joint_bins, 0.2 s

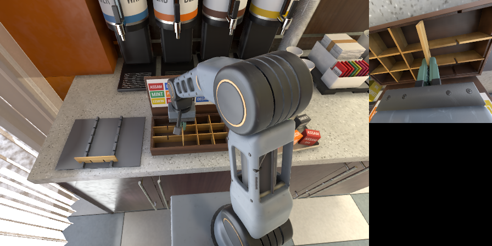R joints -21 19 115 1 49 20, 428 141 82, -5 -1 -100, 0 100 -1, 3. Torso joints 496. Base. Head -4 53. Camera 14 161 646, 60 -4 -80, -7 -100 0

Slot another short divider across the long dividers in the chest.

127 129 131 127 122 130 0 128 128 128 128 128 128
